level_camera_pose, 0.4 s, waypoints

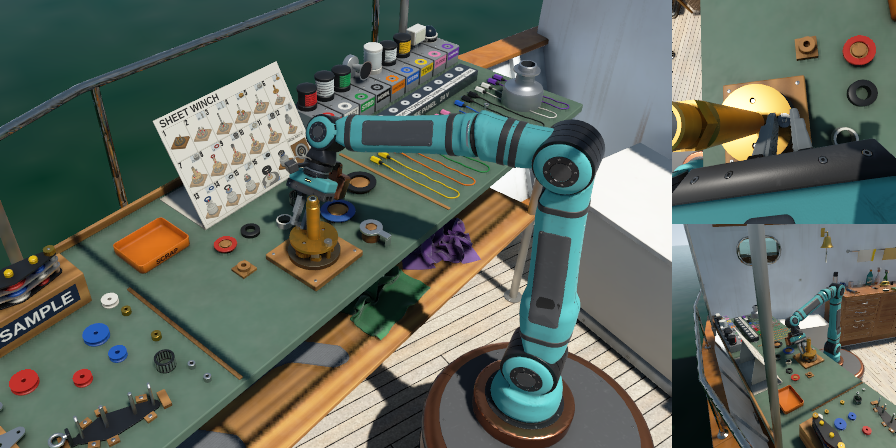R -90 1081 1303, -31 85 -43, -81 0 58, 18. Base. Camera 1168, 0 64 77, 100 0 0
R478770576469585457419500558018 B500500500

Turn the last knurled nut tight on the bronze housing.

R478770576469585457419500559033
